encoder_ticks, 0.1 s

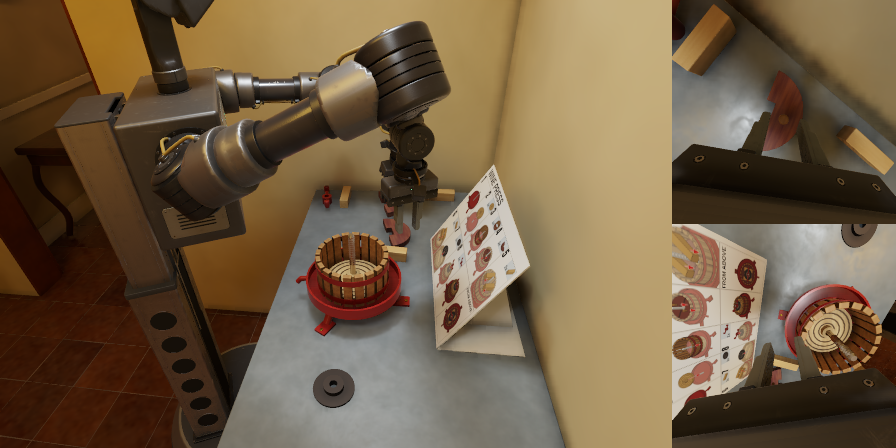R joints 122 27 -126 116 -60 17 -97, 480 -220 258, 0 0 -100, -100 -2 0, 30. L joints 88 1 -130 48 -75 12 51, 637 245 78, -1 36 -93, 100 3 0, 38. Torso joints 748. Base. Camera 164 -901 783, 18 80 -57, 96 -26 -7
3435,2359,618,3368,1360,2242,943,30,3054,2061,565,2590,1200,2181,2624,38,748,0,0,2048

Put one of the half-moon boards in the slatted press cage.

3435,2359,619,3367,1360,2243,943,30,3023,2047,551,2543,1217,2190,2604,38,748,0,0,2048
